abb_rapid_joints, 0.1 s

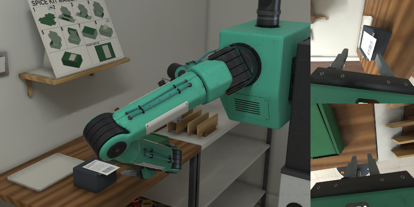R joints 51 46 -67 112 63 -94 60, 503 -213 945, -1 -1 -100, 1 -100 1, 26. L joints 57 59 -123 130 -44 -85 28, 443 267 941, 96 0 -28, -28 -1 -96, 70. Torso joints 757. Base. Camera -468 1474 1652, 51 -80 -31, -84 -54 1
T_ROB_R: MoveAbsJ [50.8,45.7,-66.6,112.3,63.4,-94.3,59.6], vmax, fine, tool0;
T_ROB_R: g_MoveTo 26.2;
T_ROB_L: MoveAbsJ [56.8,59.5,-123.0,130.5,-44.1,-84.7,28.0], vmax, fine, tool0;
T_ROB_L: g_MoveTo 70.3;
Set_torso [757.2];
Set_base [0.0,0.0,0.0];

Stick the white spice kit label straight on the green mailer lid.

T_ROB_L: MoveAbsJ [52.7,56.6,-122.9,123.8,-51.8,-87.4,32.6], vmax, fine, tool0;
T_ROB_L: g_MoveTo 30.3;
